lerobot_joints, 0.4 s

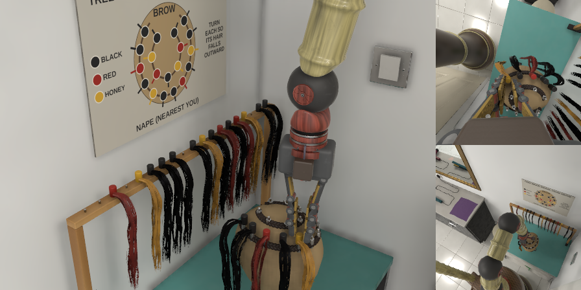R joints -13 23 45 101 0 11 -104, 455 102 986, 0 0 -100, 88 47 0, 16. Torso joints 477. Base. Camera 15 746 1543, 64 -62 -45, -70 -72 0
{"j1.pos": -13.4, "j2.pos": 22.8, "j3.pos": 44.5, "j4.pos": 101.2, "j5.pos": -0.4, "j6.pos": 11.3, "j7.pos": -104.1, "grip.pos": 12, "t1.pos": 477.2, "forward.pos": 0.0, "left.pos": 0.0, "turn_left.pos": 0.0}

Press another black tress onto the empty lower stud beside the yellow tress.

{"j1.pos": -13.4, "j2.pos": 21.9, "j3.pos": 44.2, "j4.pos": 101.8, "j5.pos": -0.5, "j6.pos": 12.0, "j7.pos": -104.1, "grip.pos": 21, "t1.pos": 477.2, "forward.pos": 0.0, "left.pos": 0.0, "turn_left.pos": 0.0}
